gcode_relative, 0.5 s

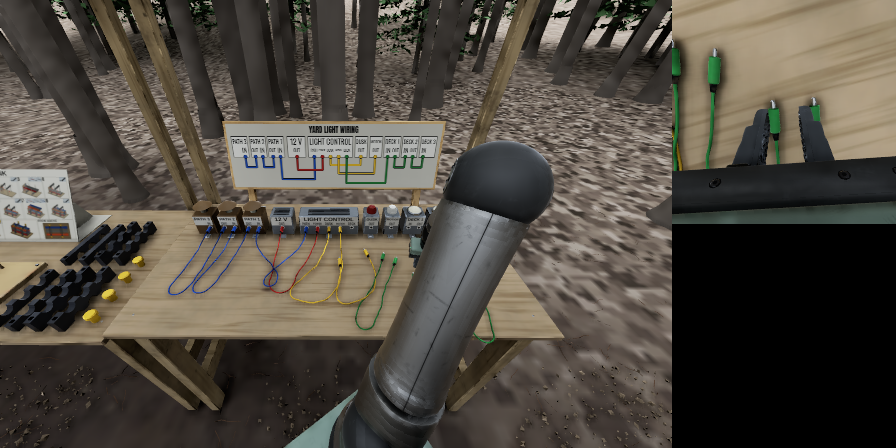R 299 -422 65, 19 -18 -97, -69 -72 0, 26. Head -33 39. Camera 4 103 665, 65 -42 -63, -54 -84 0

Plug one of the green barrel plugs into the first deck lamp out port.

G91 G1 X-28.6 Y-11.1 Z-3.6 A0.0 B-0.1 C-1.6 S26.4
